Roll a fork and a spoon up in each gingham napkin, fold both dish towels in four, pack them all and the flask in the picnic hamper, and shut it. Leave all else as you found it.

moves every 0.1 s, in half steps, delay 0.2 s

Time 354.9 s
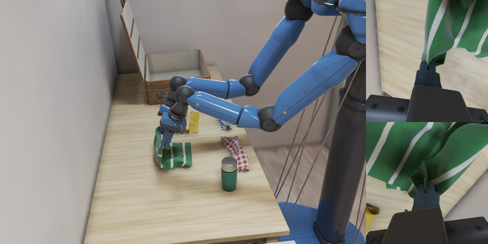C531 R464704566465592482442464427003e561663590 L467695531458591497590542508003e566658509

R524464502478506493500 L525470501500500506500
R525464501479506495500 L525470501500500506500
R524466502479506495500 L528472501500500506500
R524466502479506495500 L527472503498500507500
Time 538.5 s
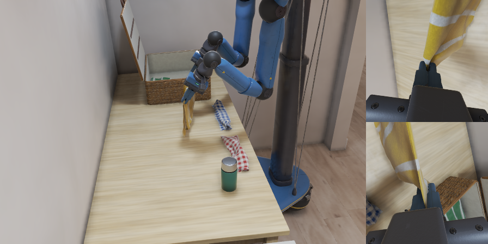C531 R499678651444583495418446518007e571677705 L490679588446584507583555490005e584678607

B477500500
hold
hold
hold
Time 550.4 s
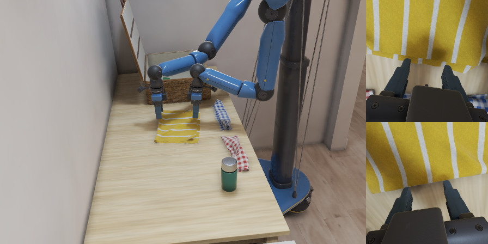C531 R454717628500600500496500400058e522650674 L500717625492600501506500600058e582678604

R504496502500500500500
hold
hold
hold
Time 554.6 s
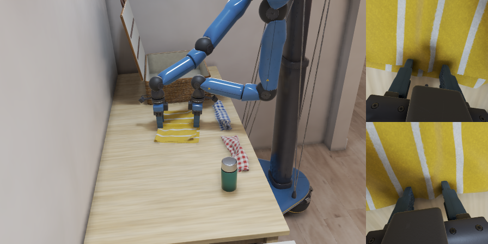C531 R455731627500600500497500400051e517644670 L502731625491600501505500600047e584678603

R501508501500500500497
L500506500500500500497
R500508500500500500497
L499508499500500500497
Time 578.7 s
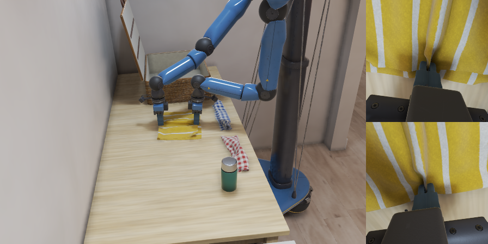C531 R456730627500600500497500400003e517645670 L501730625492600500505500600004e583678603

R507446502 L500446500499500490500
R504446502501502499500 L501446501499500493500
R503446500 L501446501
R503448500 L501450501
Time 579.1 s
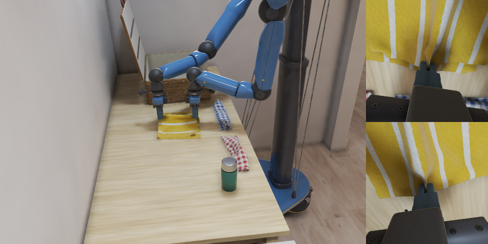C531 R456720628500600500495500400003e521650673 L501719625499600500505500600004e578678605

R503448500 L501466501
R504452502 L501486501
R504470502
hold
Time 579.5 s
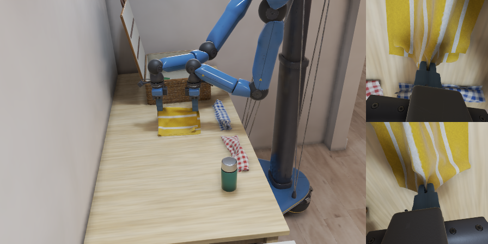C531 R457708628500600501495501400003e522651673 L501710625500600500505500600004e575677606

R500500500
hold
hold
hold
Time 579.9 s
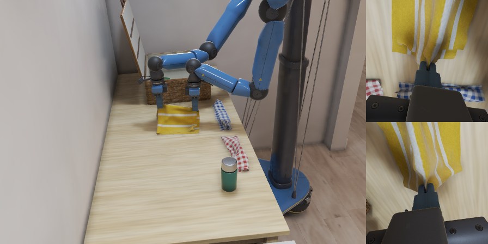C531 R457705628500600501495501400003e522651673 L501710625500600500505500600004e574677606

hold
R500496500 L500496500
R500486500e500486500 L500486500e500486500
R500472500e501470501 L500472500e501470499
R500458500e501460501 L501460501e501460499
R501450501e500460500 L501450501e499458501
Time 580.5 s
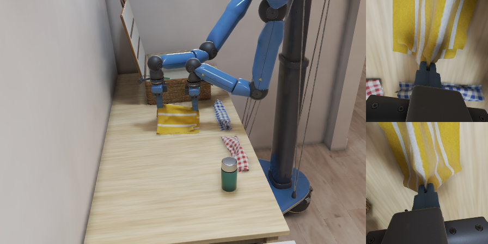C531 R457703628500600501495501400003e522648673 L501708625500600500505500600004e574674606

R501450501e500460500 L500450500e497458500
R500454500e500460500 L500454500e500458500
R500456500e500458500 L500456500e501458499
R500456500e500456500 L500456500e501458499
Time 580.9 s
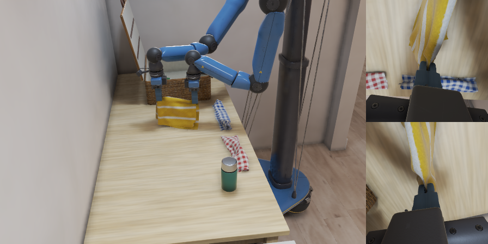C531 R457694628500600501495501400003e522641673 L501699625500600500505500600004e574667606

R500456500e500458500 L500456500e501458499
R500456500e500458500 L500456500e501458499
R500458500e500458500 L501458501e500458500
R500462500e500460500 L501462501e501458499
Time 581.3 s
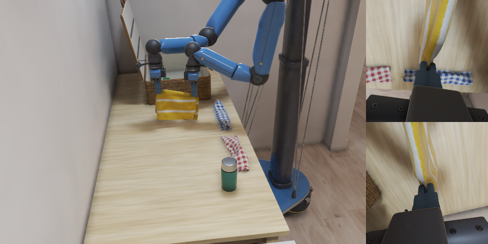C531 R457684628500600501495501400003e522631673 L501689625500600500505500600004e574657606

R500472500e501460501 L500472500e504460499
R500486500e501476501 L501486499e504476499
L501496499
hold
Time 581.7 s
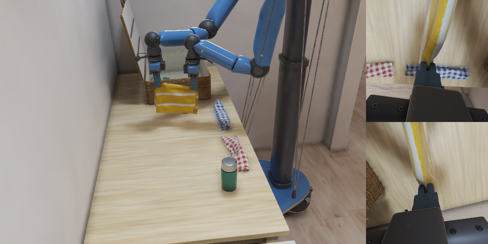C531 R457676628500600501495501400003e522622673 L501681625500600500505500600004e574648606

hold
hold
hold
hold
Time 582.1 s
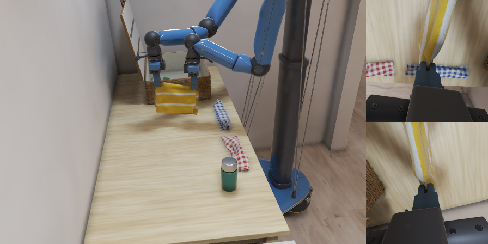C531 R457676628500600501495501400003e522621673 L501681625500600500505500600004e575647606

hold
hold
hold
hold
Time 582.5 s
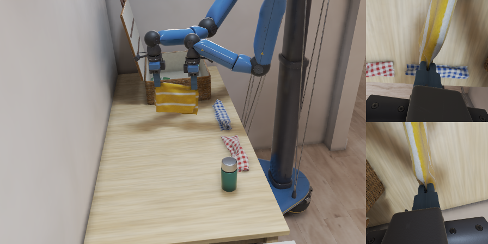C531 R457676628500600501495501400003e522621673 L501681625500600500505500600004e574647606

hold
hold
hold
hold
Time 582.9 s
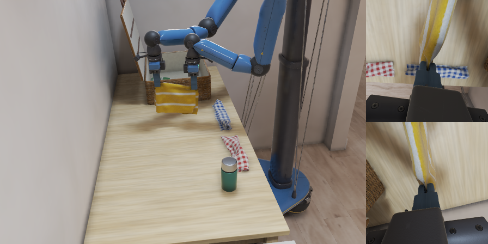C531 R457676628500600501495501400003e522621673 L501681625500600500505500600004e574647606

hold
hold
hold
R501502504499504501500 L500500500500504500500
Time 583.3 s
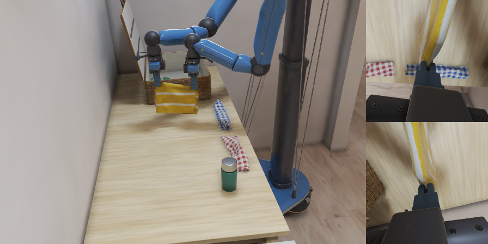C531 R457676628500600501495501400003e522621673 L501681625500600500505500600004e574647606

R502506511497510500500 L500500497499510501500
R503510519496514501500 L500498497496514501500
R503510521496516501500 L500498497496516501500
R505512523496518501500 L500498497496518501500
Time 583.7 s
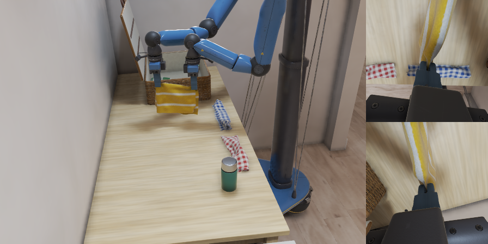C531 R457677629500600499490499401003e523622674 L501681624500600499510501600004e575647606

R503510524496518501500 L500500497496518501500
R505508523496518501500 L500500497496518501500
R506506524496518501500 L500498497496518501500
R506504524494518500500 L500498497494518503500
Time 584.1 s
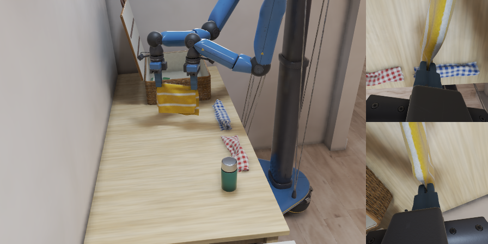C531 R458679635498600496475495403003e527628680 L501681624498600496525504597004e575647606

R506504524494518500500 L499498499494518503500
R507502526494518503500 L499498499494518503500
R507500526494518503500 L497498500494518503500
R507498526494518503500 L499498501494518503500
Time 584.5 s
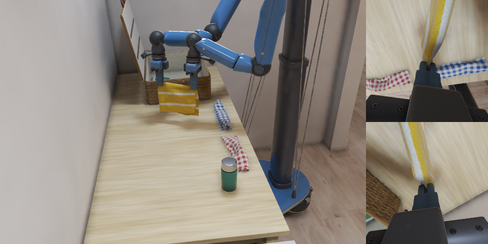C531 R459680640497600492463492407003e529631684 L501680623496600493536508593004e575647606

R507496526494518505500 L496496501493518504500
R510496526494518505500 L497494503493518504500
R510496526493516504500 L496494504493516504500
R512494527493516504500 L494494505494516505500
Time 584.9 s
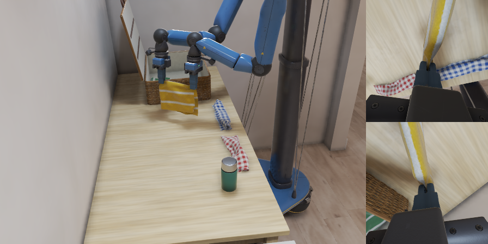C531 R461680646492599488451486414003e534635689 L500680624492599488548514586004e576647606

R510492529494518503500 L494492505494518505500
R512492527494518503500 L495492507493518504500
R512492527494518505500 L495492507493518504500
R512492527494518505500 L494492508493518504500
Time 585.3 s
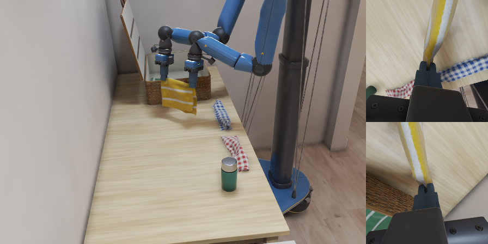C531 R463678652488598484441480422003e540639694 L499678625487598485559520579004e577647606

R512492527493516504500 L495490507494516505500
R512492527494516505500 L494490508494516505500
R512490527495516507500 L494490508495516507500
R513488526495516507500 L494488508494516508500
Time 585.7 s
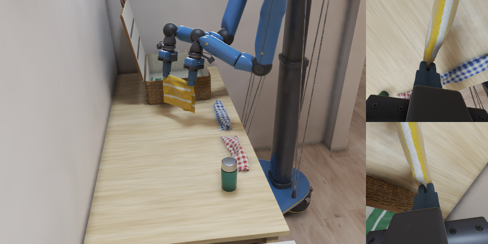C531 R466676658482597481432474431003e546642698 L498677626482597482567526569004e577647606

R515486525494516508500 L495486510494516508500
R515486525494516508500 L495484510494516508500
R513484526495516507500 L494484511494516508500
R513482526495516507500 L492484512494518508500
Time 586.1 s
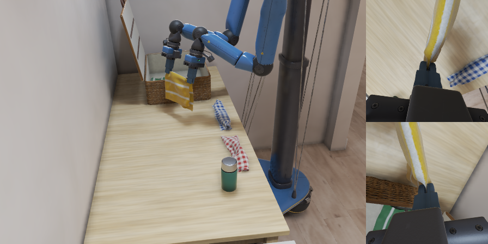C531 R469674664474594480426467441003e553645702 L496674628474595481574533559004e578647606

R514482527494516508500 L492482512494518508500
R514482527494518508500 L494480514495516507500
R514482527494518508500 L494480517494516508500
R516480529494516508500 L492480518494516508500
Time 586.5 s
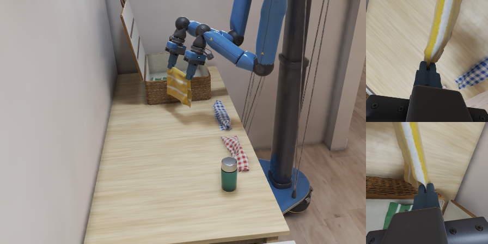C531 R472670670466592480422460452003e561647705 L495670631465592481579540548004e579648606

R516480532495516507500 L492480518495516510500
R514480533497516508500 L492478521495516510500
R514478533497516511500 L492478524495516510500
R514476536497516511500 L490476525498516510500
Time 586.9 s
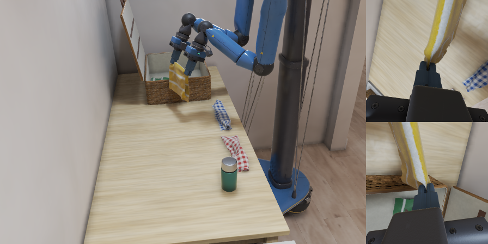C531 R475666676458589481419454464003e568647708 L493666635457588482581547536004e579648607

R514474539498516510500 L490474528498516510500
R515474540498514510500 L490472534497514511500
R514474542497514511500 L489472538497514511500
R511476544497516511500 L487474539497516511500
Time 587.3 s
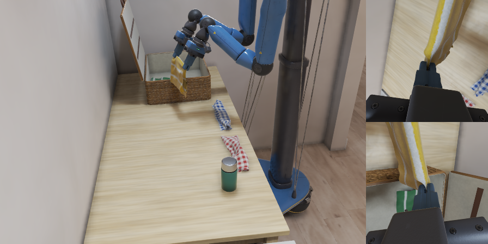C531 R478660684449584485419446475003e576648711 L491660641449584485581553525004e578647607

R509478546498516510500 L488478541497516511500
R507482546497514508500 L488484541497514508500
R505488547498510507500 L490488542498510507500
R502490550500508506500 L491490546500508506500
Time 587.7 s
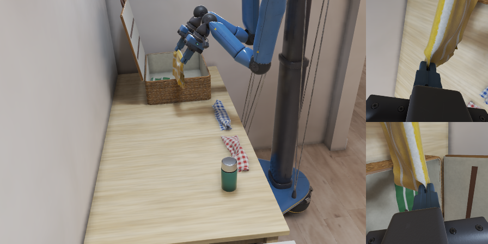C531 R481655694441580489421440485003e583647712 L488655650440580489578561515004e576647610

R502492550500506503500 L490490548500506503500
R501492551500504503500 L491492549500504503500
R499494552500504503500 L494494552500504503500
R498496551501506501500 L494494552501506501500
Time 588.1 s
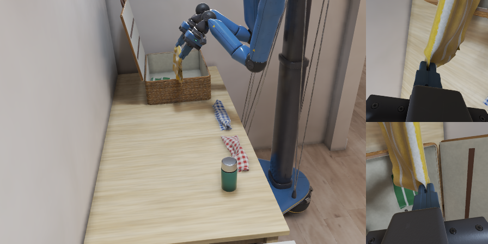C531 R481653705438578492423437490003e587647711 L486653660437578492577563510004e572646615

R497496547501506501500 L494494546
R496498537 L494498535499504501500
R497498527499502501500 L496500528
R498498515 L498498515
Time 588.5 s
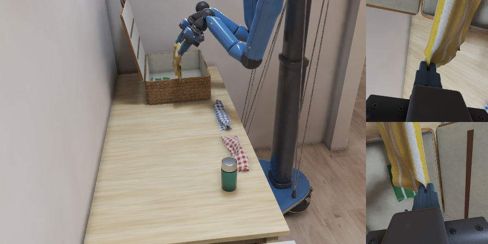C531 R481652716436577494424436492003e587647709 L484652671436577494576564508004e569645621

R500500506500502500500
R501500499
L501500499
hold
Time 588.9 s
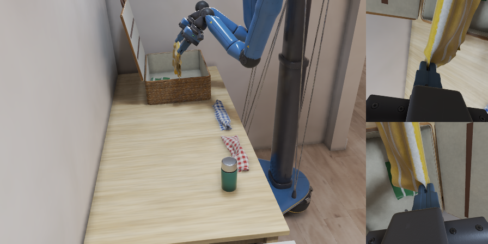C531 R480652719436577494424436494003e586647708 L484652674436577494576564507004e567644623

hold
B500498500
B500491500
B499481500
B499472501
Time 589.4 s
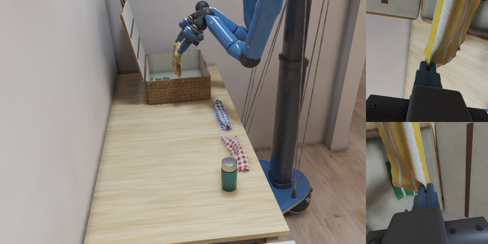C531 R480652719436577494424436494003e586647708 L484652674436577494576564507004e567644623

B499464501
B498458501
B498454501
B498453501
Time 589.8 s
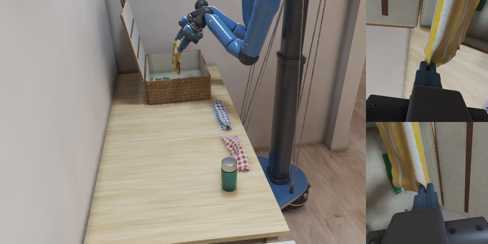C531 R480652729436577495424436493003e585647720 L484652684436577494576564507004e567644635

B498454501
B498457501
B499461500
B499468500
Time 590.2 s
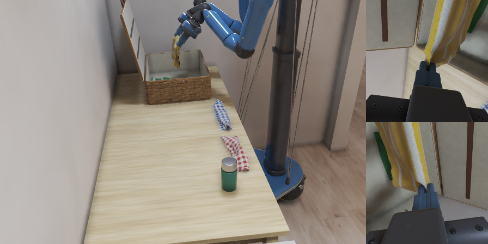C531 R479652751436577494424436493003e584647740 L482652706436577494576564507004e566644655

B499477500
B499486500
hold
hold
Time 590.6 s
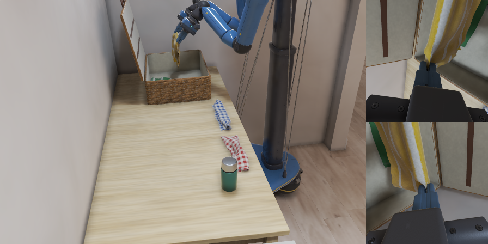C531 R478652766436577494424436494003e583647755 L482652721436577493576564507004e565644670

hold
hold
hold
hold
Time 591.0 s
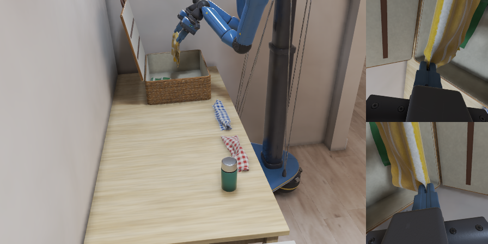C531 R478652765436577494424436493003e583647756 L482652720436577494576564508004e565644671

hold
hold
hold
R500500497 L502502496
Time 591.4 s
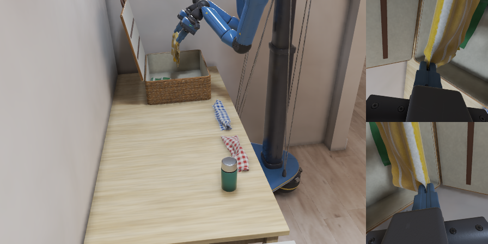C531 R478652766436577494424436493003e583647756 L482652722436577494576564507004e565644671

R501510499e500512500 L501510499e500512500
R501526501e500526500 L500524503e500526500
R500540503e500538500 L500538503e500538500
R499548501e504540499 L499548501e503542497
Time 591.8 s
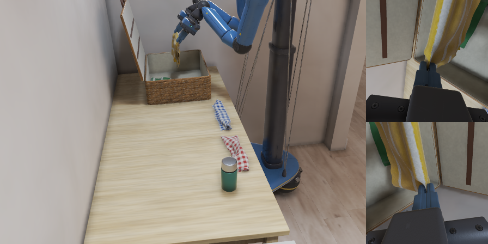C531 R478653766436577494424436493003e584648756 L482653721436577494576564508004e565645671

R499550499e506540500 L499552499e504542496
R500542497e503540500 L500544497e501540499
R501536499e500540500 L501538499e500540500
R501536501e499540501 L500536500e499540501
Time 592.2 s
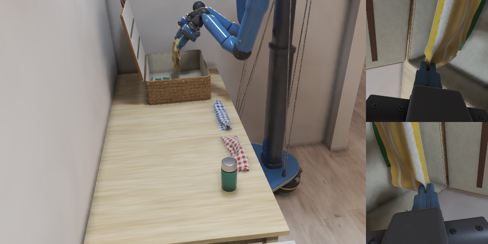C531 R478664766436577494424436493003e584656756 L482663721436577494576564507004e566654670

R499538501e499540501 L501538501e500540500
R500538500e500540500 L501538501e500540500
R500540500e500540500 L500540500e500540500
R500538500e500540500 L500538500e499540501
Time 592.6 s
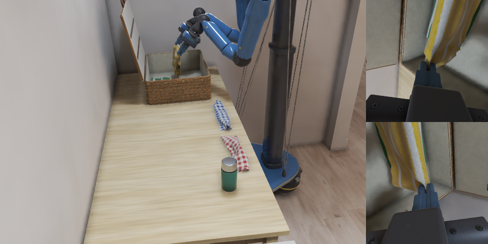C531 R478672766436577494424436493003e584665756 L482672721436577494576564507004e566663670

R500530500e493542501 L501530499e497540503
R500514500e493530501 L500514500e496528504
hold
hold
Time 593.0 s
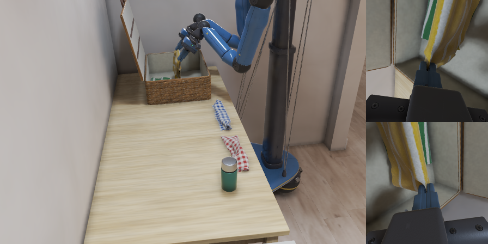C531 R478680766436577494424436493003e584674756 L482680721436577494576564507004e566672671

hold
hold
hold
hold
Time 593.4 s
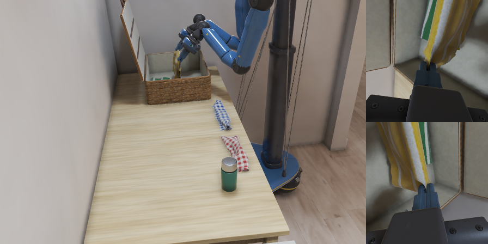C531 R478681766436577494424436493003e583676756 L482680721436577494576564507004e565673671

hold
hold
R500504500500500497500 L500504500500500497500
R499508499500500492500 L497510500500500492500
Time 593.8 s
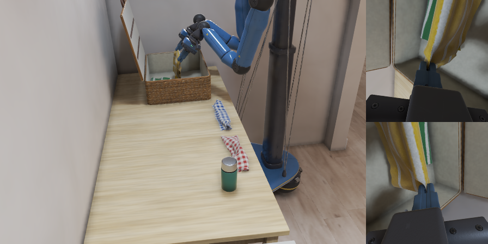C531 R478681766436577494424436493003e583676756 L482680721436577494576564507004e565673671

R494514500502500487500 L494516500501500486500
R490520501502500485500 L492520500502502485500
R487524501502500482500 L487522501502502485500
R486522499502500482500 L485524498501500483500
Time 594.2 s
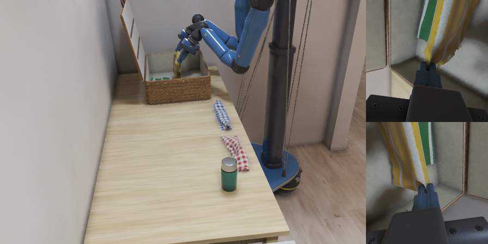C531 R477683766440580494420440493003e580676757 L481683721441580494580560508004e563672672

R485524498502502485500 L485524498501500483500
R482526498501502486500 L483526499502500485500
R477530499500500489500 L477530499502500490500
R473532497502500490500 L472532499500500492500
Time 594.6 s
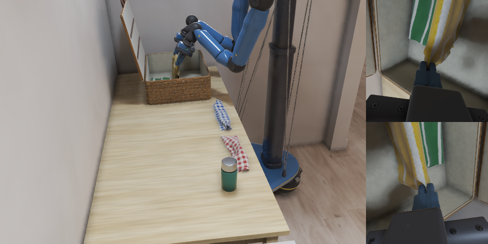C531 R474688766451587496413451492003e572676758 L478688721451587495587549508004e559670674

R469534496500500492500 L469534496500502492500
R466534496500500492500 L466534496502502493500
R465534497500500492500 L465536497502500493500
R465534497502500493500 L465534497500500492500
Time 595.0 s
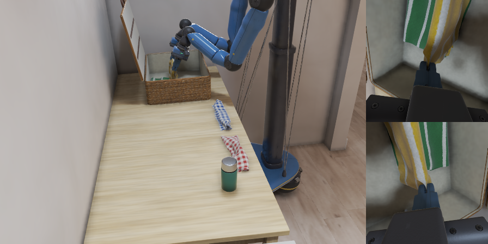C531 R468695765458591496409458492003e564676759 L472695721458591496590542508004e554669675

R465532497502500493500 L465530497500500492500
R465530497500500494500 L466530496502500493500
R465528497499500493500 L466528496502500493500
R466528496500500492500 L463526496502500493500
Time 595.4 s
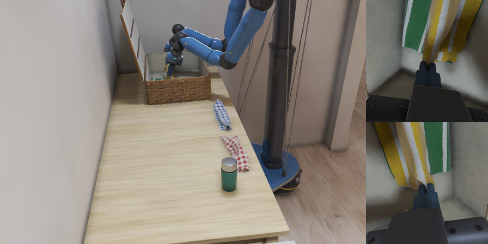C531 R460703765464593497407464492003e556675760 L464703720464593496593536508004e548666676

R465526497502500493500 L463528496502500493500
R462526497500500494500 L462528497502500493500
R462526497500500494500 L462524497500500494500
R463524496500500494500 L463522496500500494500
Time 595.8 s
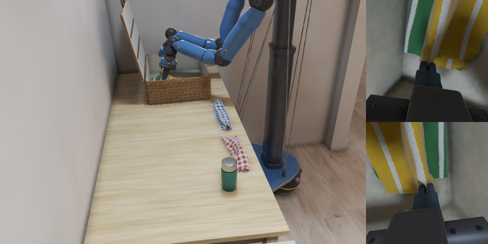C531 R451710764470595497405470492003e545672760 L455710719470595498595530509004e539661678

R466520496500500494500 L466520496500500494500
R469518496502500496500 L468518497502500496500
R475514499500500497500 L475514499500500497500
R482508498500500497500 L482510498500500497500
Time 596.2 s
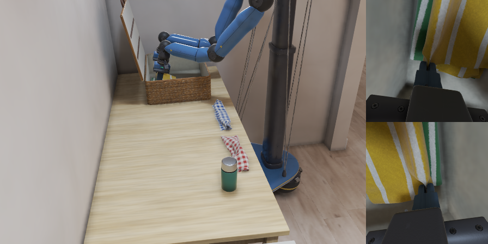C531 R444715763474597497404474491003e538670760 L448715718474597498596526509004e532656680

R492504500 L490504498
R497500500
hold
hold
